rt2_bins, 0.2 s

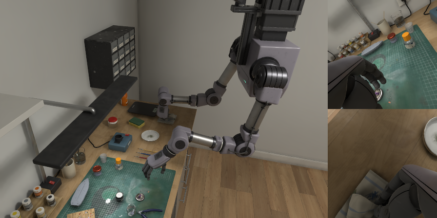R 451 -316 34, -18 -68 -71, 19 69 -70, 0, tips 15 37 124, 21 50 126, 5 49 125, -11 47 122, -28 48 109. L 499 300 103, 0 0 -100, -98 -18 0, 55, tips 15 -11 124, 24 -82 125, 5 -82 126, -14 -82 122, -36 -83 109. Base. Camera 461 1143 960, 1 -86 -51, -100 -3 4

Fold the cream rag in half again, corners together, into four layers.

0 128 126 130 128 128 128 255 126 116 134 130 140 134 128 137 130 128 134 128 126 135 129 128 128 128 128 128 128 108 128 128 128 128 128 128 128 128 128 128 128 128 128 128 128 128 128 128
